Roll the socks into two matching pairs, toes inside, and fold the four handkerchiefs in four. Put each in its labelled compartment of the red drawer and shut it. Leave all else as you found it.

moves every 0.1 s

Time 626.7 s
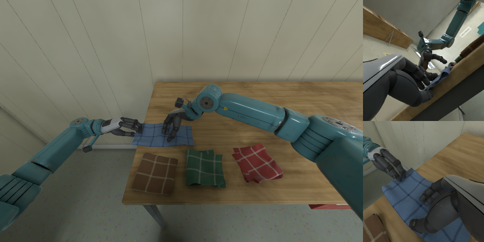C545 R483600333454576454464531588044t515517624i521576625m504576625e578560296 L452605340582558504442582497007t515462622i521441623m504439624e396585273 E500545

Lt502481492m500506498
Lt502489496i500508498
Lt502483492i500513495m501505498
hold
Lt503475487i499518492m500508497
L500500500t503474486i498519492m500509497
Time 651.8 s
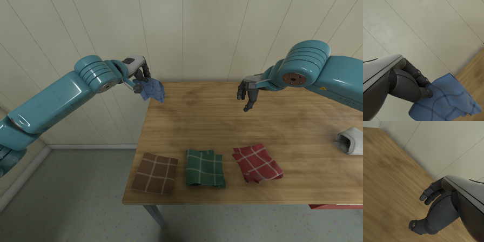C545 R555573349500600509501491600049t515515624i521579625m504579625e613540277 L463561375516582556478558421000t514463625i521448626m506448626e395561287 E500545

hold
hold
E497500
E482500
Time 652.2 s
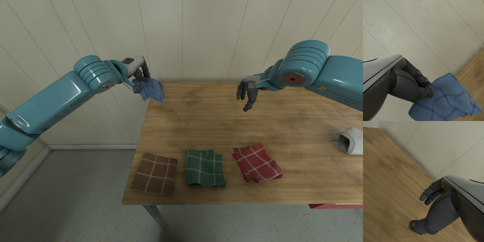C545 R554573350500600509500491600049t515515624i521579625m504579625e613540278 L462561374515582556479558421000t514463625i521448626m506448626e394561286 E499545

E457500
E426500
E396500
E372500
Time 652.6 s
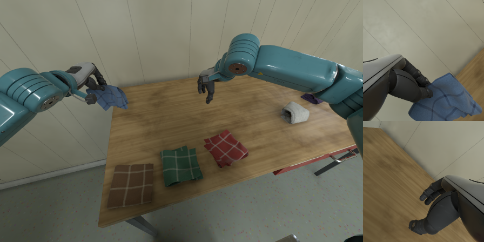C545 R511573362497600508467491594049t515515624i521579625m504579625e591540314 L416561355496582558506558419000t514463625i521448626m506448626e382561249 E480545

E354500
E346500
E346500
E355500
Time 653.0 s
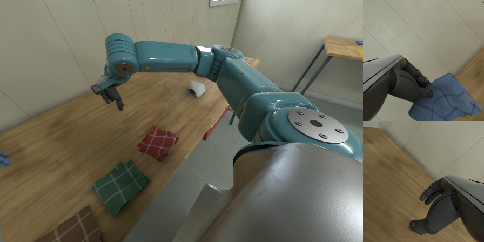C545 R426573343492600504415491553049t515515624i521579625m504579625e518540355 L357561278461582542556558440000t514463625i521448626m506448626e396561174 E441545

E372500
E397500
E428500
E460500
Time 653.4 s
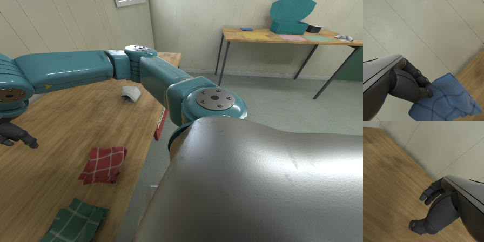C545 R386573303491600501401491512049t515515624i521579625m504579625e464540353 L350561214446582522576558470000t514463625i521448626m506448626e430561136 E416545

hold
hold
hold
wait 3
E503500
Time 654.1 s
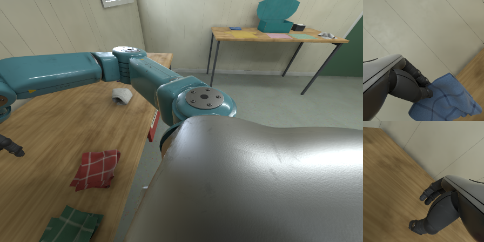C545 R383573299491600501401491508049t515515624i521579625m504579625e460540351 L351561209446582520577558473000t514463625i521449626m506448626e433561134 E414545

E517500
E543500
E574500
E604500
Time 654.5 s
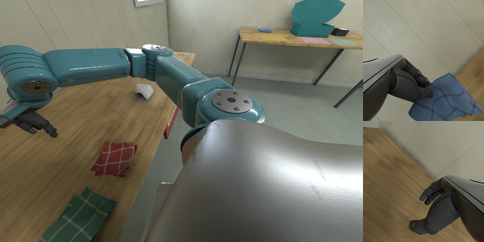C545 R400573321491600502405491529049t515515624i521579625m504579625e486540356 L350561240451582531569558457000t514463625i521449626m506448626e414561150 E426545

E628500
E646500
E654500
E654500
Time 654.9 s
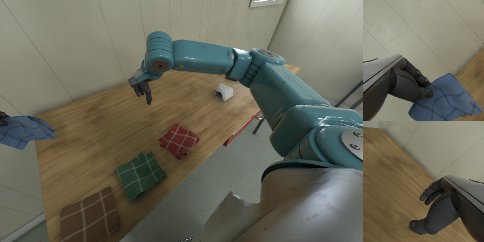C545 R472573361495600507441491580049t515515624i521579625m504579625e562540338 L383561326479582554530558424000t514463625i521449626m506448626e381561215 E463545

E645500
E628500
E603500
E572500
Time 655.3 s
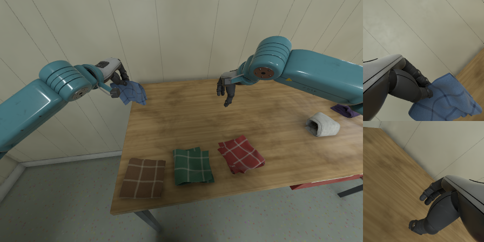C545 R543573354499600509491491599049t515515624i521579625m504579625e608540288 L449561371510582557486558420000t514463625i521449626m506448626e390561277 E494545

E540500
hold
hold
hold
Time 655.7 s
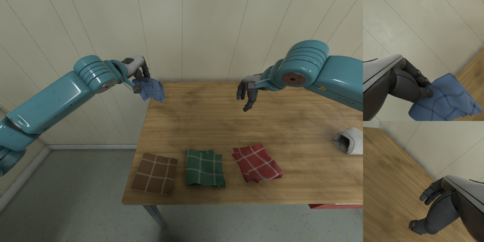C545 R555573349500600509501491600049t515515624i521579625m504579625e613540277 L463561375516582556478558421000t514463625i521449626m506448626e394561287 E500545

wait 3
B499499500
B497496500
B494492500
B490487500
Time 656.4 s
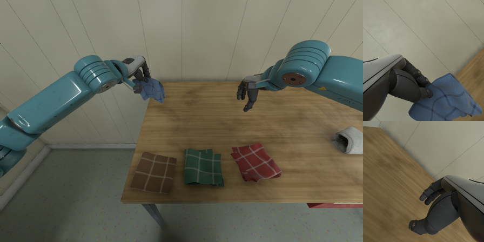C545 R555573349500600509501491600049t515515624i521579625m504579625e613540277 L463561375516582556478558421000t514463625i521449626m506448626e395561287 E500545

B487482500
B483477500
B479472500
B476468500
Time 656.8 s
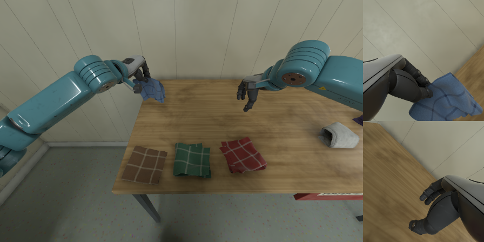C545 R555573349500600509501491600049t515515624i521579625m504579625e613540277 L463561375516582556478558421000t514463625i521449626m506448626e395561287 E500545

B473464500
L500500500 B470460500
B468457500
B466454500
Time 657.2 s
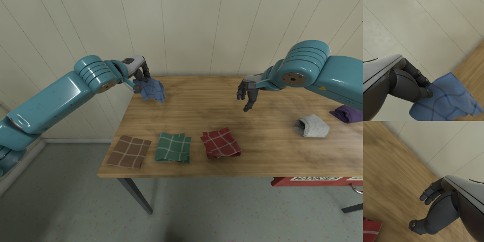C545 R555573349500600509501491600049t515515624i521579625m504579625e613540277 L463561375516582556478558421000t514463625i521449626m506448626e394561287 E500545

B464451500
B462449500
B460447499
B459445499
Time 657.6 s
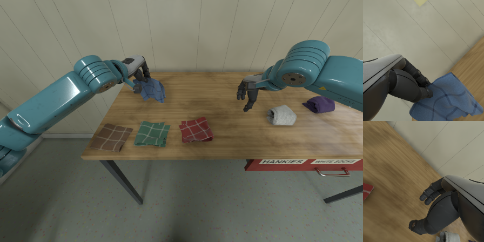C545 R555573349500600509501491600049t515515624i521579625m504579625e613540277 L463561375516582556478558421000t514463625i521449626m506448626e395561287 E500545

B458444500
B458443500
B458443500
B458444500
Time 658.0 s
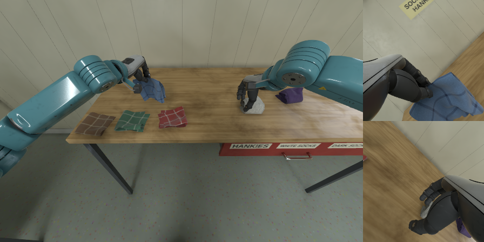C545 R555573349500600509501491600049t515515624i521579625m504579625e613540277 L463561375516582556478558421000t514463625i521449626m506448626e394561287 E500545

B458445500
B459446500
B460447500
B462449500
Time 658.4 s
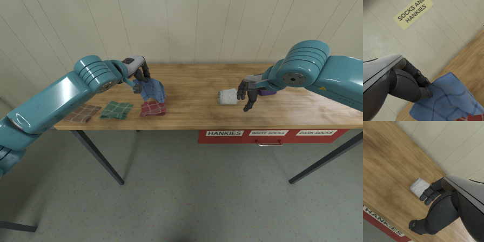C545 R555573349500600509501491600049t515515624i521579625m504579625e613540277 L463561375516582556478558421000t514463625i521449626m506448626e394561287 E500545

B464451500
B466454500
B468458500
B471461500
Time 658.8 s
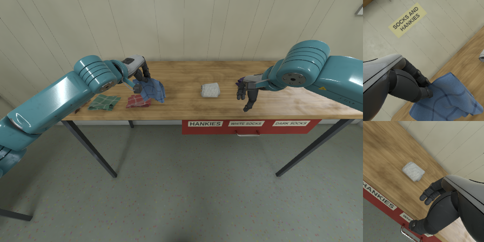C545 R555573349500600509501491600049t515515624i521579625m504579625e613540277 L463561375515582556478558421000t514463625i521449626m506448626e394561287 E500545

B474465500
B477469500
B480473500
B484478500
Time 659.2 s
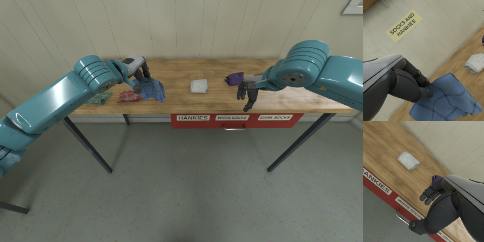C545 R555573349500600509501491600049t515515624i521579625m504579625e613540277 L463561375515582556478558421000t514463625i521449626m506448626e394561287 E500545

B487483500
B491488500
B495493500
hold
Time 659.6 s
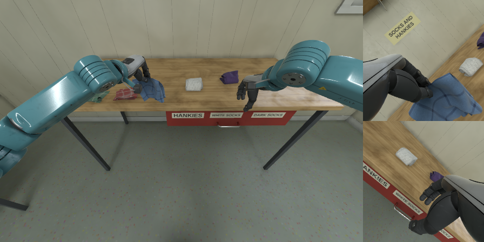C545 R555573349500600509501491600049t515515624i521579625m504579625e613540277 L463561375515582556478558421000t514463625i521449626m506448626e394561287 E500545

hold
hold
R500500500
hold
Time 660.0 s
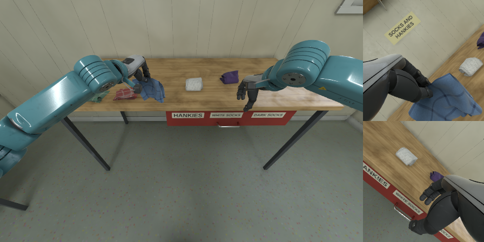C545 R555573349500600509501491600049t515515624i521579625m504579625e613540277 L463561375516582556478558421000t514463625i521449626m506448626e394561287 E500545

hold
hold
hold
hold
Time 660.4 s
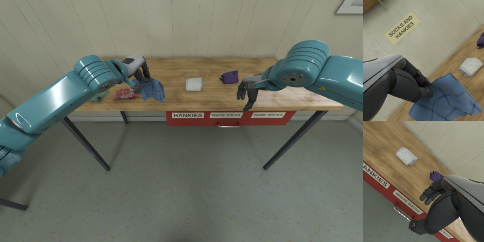C545 R555573349500600509501491600049t515515624i521579625m504579625e613540277 L463561375516582556478558421000t514463625i521449626m506448626e394561287 E500545

hold
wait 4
R499501500500500501500
R494503499498501504500
R486506498496502509500
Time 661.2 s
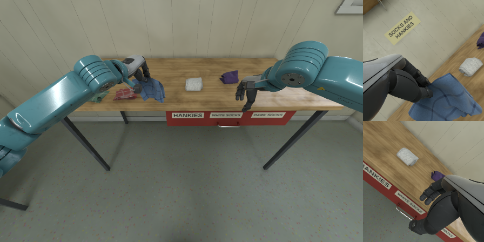C545 R553574349496600507502493600049t515515624i521579625m504579625e613540277 L463561375516582556478558421000t514463625i521449626m506448626e394561287 E500545

R476509497494503516500
R468511496491504522500e494516505
R461513493487506528500e492522506
R454511492483509534500e490525506
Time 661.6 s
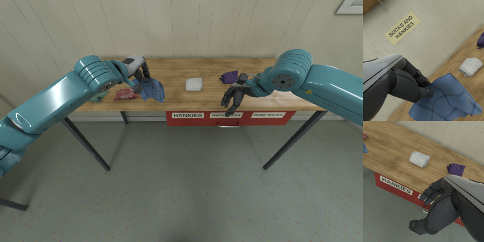C545 R537579346461592494509511599049t515515624i521579625m504579625e610546280 L463561375516582556478558421000t514463625i521449626m506448626e394561287 E500545

R450508491479512539500e489529505
R449503491474515543500e488533503
R451498492469517546500e486537501
R457492497463520549500e485541497
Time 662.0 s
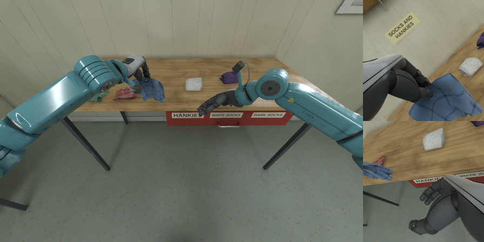C545 R513577342412543480509556582049t515515624i521579625m504579625e605560281 L463561375516582556478558421000t514463625i521449626m506448626e394561287 E500545

R467488503458522551500e483544493
R479487511452523552500e482546488
R493488519447524554500e481547483
R505486525441523559500e478548479
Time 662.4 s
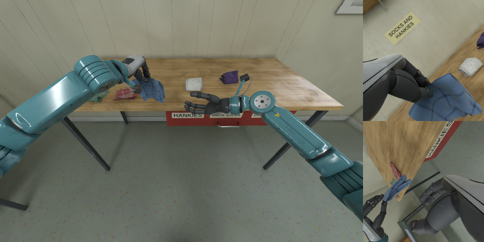C545 R506568350409461514466590527049t515515624i521579625m504579625e597579277 L463561375516582556478558421000t514463625i521449626m506448626e394561287 E500545

R517484529436519565500e473547476
R531492532435515569500e470545473
R546509532436512570500e469541469
R556530529439509570500e469537465
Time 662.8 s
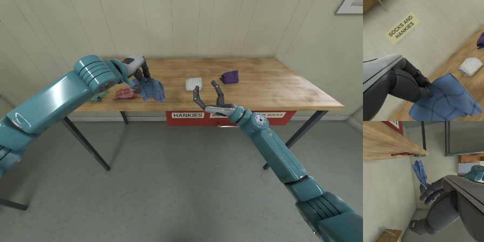C545 R524568366476447581403516482049t515515624i521579625m504579625e585598266 L463561375516582556478558421000t514463625i521449626m506448626e394561287 E500545

R561549522444508569500e469532463
R560563512450508567500
R556570502457508563500
R549571493464509557500
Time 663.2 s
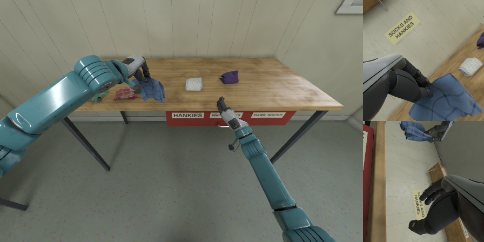C545 R551598370509511599435425514049t515515624i521579625m504579625e574609250 L463561375516582556478558421000t514463625i521449626m506448626e394561287 E500545

R541568486471509551500
R532560482477509543500
R525549482483508535500
R517536485488507525500
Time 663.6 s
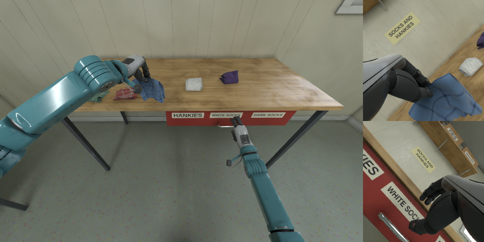C545 R564623362503545589490411546049t515515624i521579625m504579625e567614239 L463561375516582556478558421000t514463625i521449626m506448626e394561287 E500545

R510523490492505515500
R504510495496502507500
hold
R500500500
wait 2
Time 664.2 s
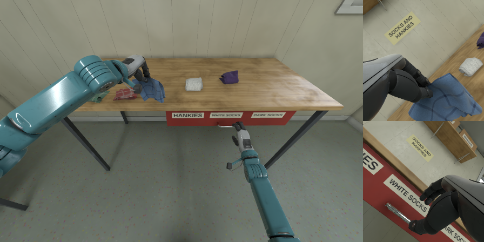C545 R565628360500550586500414550049t515515624i521579625m504579625e565614236 L463561375516582556478558421000t514463625i521449626m506448626e394561287 E500545

hold
hold
R499499500
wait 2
R500500501t500501500
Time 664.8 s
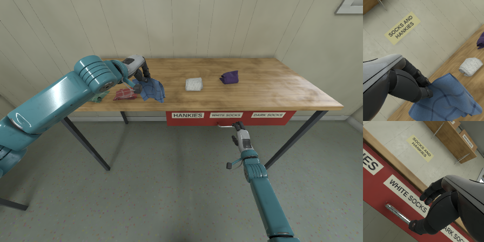C545 R565628360500550586500414550049t515515624i521579625m504579625e565614236 L463561375516582556478558421000t514463625i521449626m506448626e394561287 E500545

R500503507t500503500i500499500
R500507513t501510499i500494500m500497500
R500509515t500504500i500496500m500496500
R500509515t501509499i500494500
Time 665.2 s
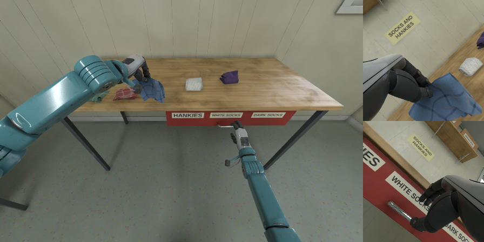C545 R565630365500550587500413550039t515521624i521574625m504576625e565613241 L463561375516582556478558421000t514463625i521449626m506448626e394561287 E500545

R500509515t500499500i500499500m500499500
R500508515t500502500i500496500m500496500
R500508515i500497500
R500508515m500496500
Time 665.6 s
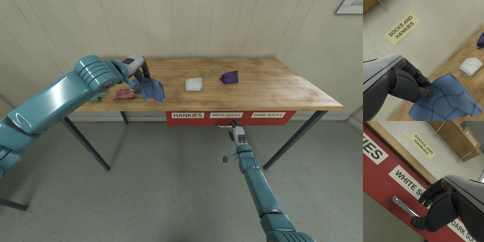C545 R565634372500550587500413550033t516523624i521570625m504572625e564612249 L463561375516582556478558421000t514463625i521449626m506448626e394561287 E500545

R500507511t500504500i500497500m500499500
R500505508t501512497i500492498m500497499
R500504506t499500500i500499500m500500501
R500503506t500504499i500496499m500497500
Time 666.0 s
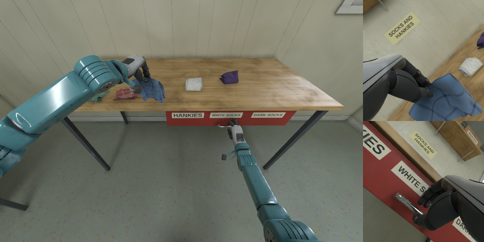C545 R565636375500550587500413550024t516529623i521566625m504570625e563610255 L463561375516582556478558421000t514463625i521449626m506448626e394561287 E500545

R500504506t499495502i500504501m500499501
R501503507t500499501i500500501m500499500
R501504506t500497501i500503501
R500503506t500498500
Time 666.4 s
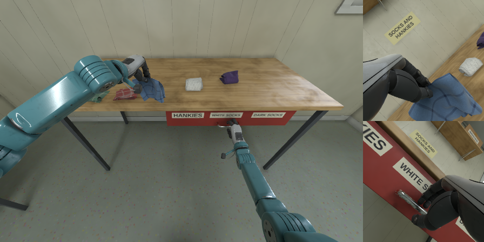C545 R565638378500550587500413550026t515527624i521567625m504569625e563608259 L463561375516582556478558421000t514463625i521449626m506448626e394561287 E500545

R500502504
hold
hold
Rt500502500i500498500m500497500
Rt500506499i500496499m500498499
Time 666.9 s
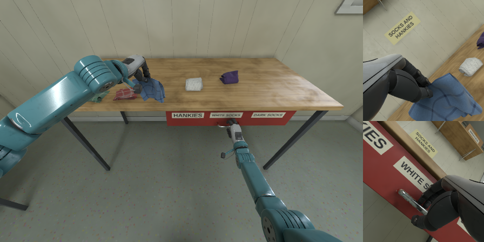C545 R565638379500550586500414550026t515526624i521567625m504568625e563607260 L463561375516582556478558421000t514463625i521449626m506448626e394561287 E500545

Rt500501500i500498500m500498500
Rt500505499i500496499m500498499
Rt501512497i500492498m500496499
Rt500501500i500499500m500497500
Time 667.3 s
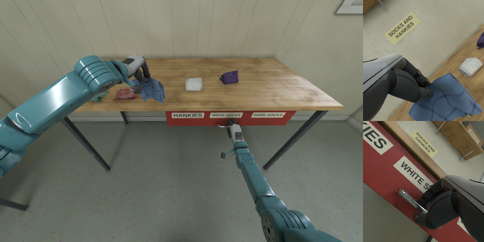C545 R565638379500550586500414550013t516535622i521560624m504564624e563607260 L463561375516582556478558421000t514463625i521449626m506448626e394561287 E500545

Rt501507499i500495499m500497500
Rt502515494i499490496m500494498
Rt502521492i499486495m500493497
Rt502521491i499487495m500493497
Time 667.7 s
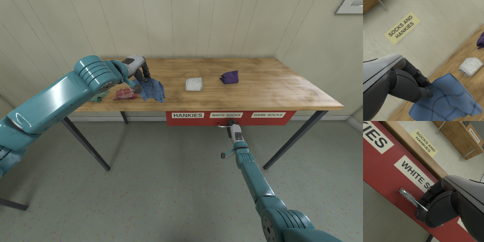C545 R565639379500551586500414551003t516540621i520557623m504559623e563607260 L463561375516582556478558421000t514463625i521449626m506448626e394561287 E500545

Rt502518492
Rt502517493i500487495m500495499
Rt503523489i500483493m500493498
Ri500484493m500494498
R499497499t503525488i499484493
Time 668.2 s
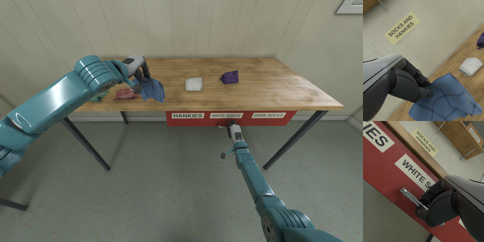C545 R565639379500551586500414551000t516543621i522552622m504554622e563607260 L463561375516582556478558421000t514463625i521449626m506448626e394561287 E500545

Rt503526487i498484493m501495499
hold
Ri497483492m500495499
Rt504527486i498481491m500495498
R500495500501500500500
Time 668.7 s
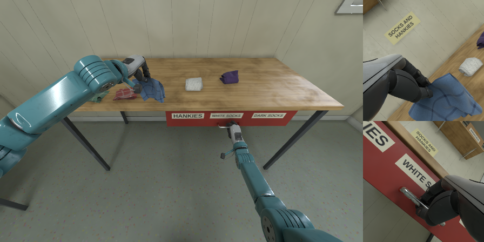C545 R565639379500551586500414551000t516543621i522551623m504551622e563607260 L463561375516582556478558421000t514463625i521449626m506448626e394561287 E500545

Rt504529485i497481490m500495498
R500495499
hold
Rt505530484i498480490
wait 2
R500496497t505531483i499480489m501495498
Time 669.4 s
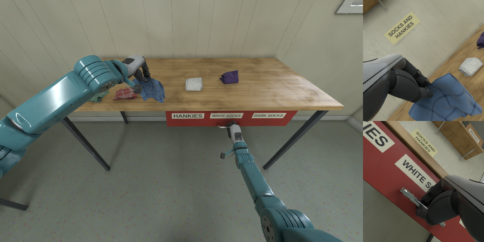C545 R565639379500550586500414550000t515542622i520551624m504550622e563607260 L463561375516582556478558421000t514463625i521449626m506448626e394561287 E500545

R500496495
R500496492
R500496490
R500496487
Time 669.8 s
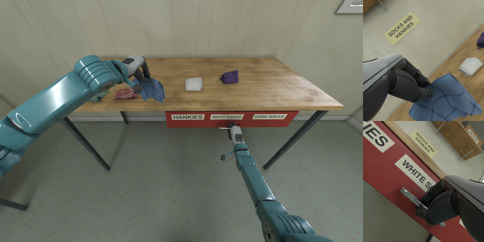C545 R565639376500550586500414550000t515542622i520551624m505549623e563608257 L463561375516582556478558421000t514463625i521449626m506448626e394561287 E500545

R500496484
R500496480501500500500
R500496477
R500496476
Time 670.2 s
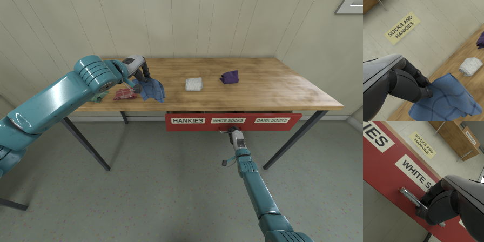C545 R565639368501550587500413550000t515542622i520551624m505549623e563611249 L463561375516582556478558421000t514463625i521449626m506448626e394561287 E500545

R500496475t506532482
R500496474
R500496474
R500496475
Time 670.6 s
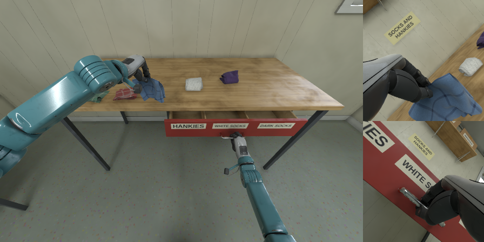C545 R565639358501550587500413550000t515542622i520551624m505549623e563614238 L463561375516582556478558421000t514463625i521449626m506448626e394561287 E500545

R500496475
R500496474
R500496474
R500496475
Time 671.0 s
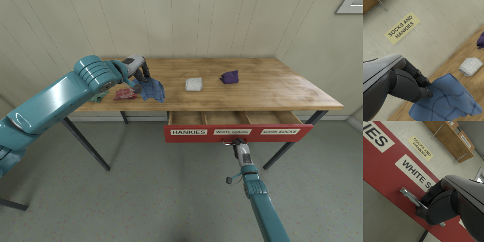C545 R565639348501550587500413550000t515542622i520551624m505549623e563615228 L463561375516582556478558421000t514463625i521449626m506448626e394561287 E500545

R500496475
R500496476
R500496478
R500496481
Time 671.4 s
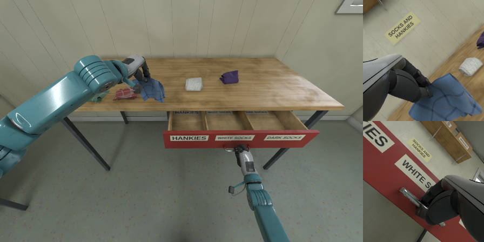C545 R565639339501550587500413550000t515542622i520551624m505549623e563615219 L463561375516582556478558421000t514463625i521449626m506448626e394561287 E500545

R500496483e495499483
R500496485e495499486
R500496488e499498488
Rt507532482m500497498
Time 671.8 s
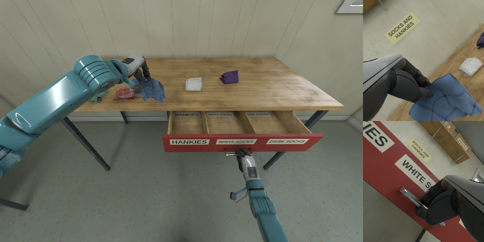C545 R565639334501550587500413550000t515542622i520551624m505549623e562614213 L463561375516582556478558421000t514463625i521449626m506448626e394561287 E500545

R499496497
hold
hold
R500497495
R500498492
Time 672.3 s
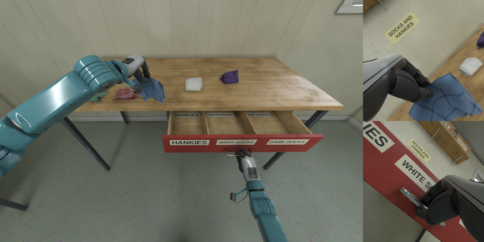C545 R565639333501549587500413549000t516542622i520551623m505550623e562614213 L463561375516582556478558421000t514463625i521449626m506448626e394560287 E500545

R499498488
R499498486
R499498484
R500498483
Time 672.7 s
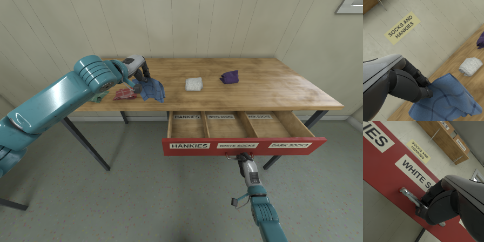C545 R565639328501549587500413549000t515542622i520551624m505550623e561613208 L463561375516582556478558421000t514463625i521449626m506448626e394561287 E500545

R500498483
R499498484
R499498485
R499498486
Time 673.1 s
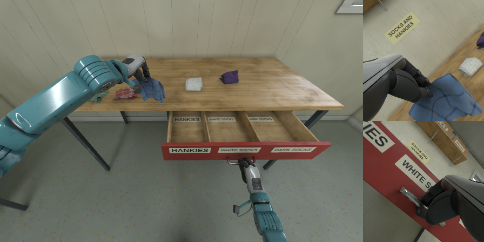C545 R565639323500549587500413549000t515542622i520551624m505550623e561611203 L463561375516582556478558421000t514463625i521449626m506448626e394561287 E500545

R499498488
R499498488
R500498489
R500498489
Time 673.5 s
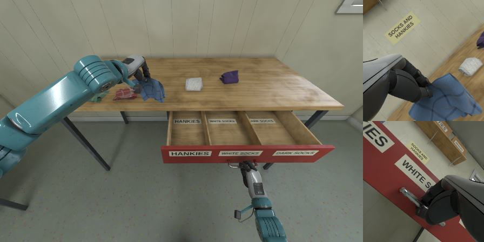C545 R565639319500549587500413549000t515542622i520551624m505550623e561610200 L463561375516582556478558421000t514463625i521449626m506448626e394561287 E500545

R499498490
R499498491
hold
hold
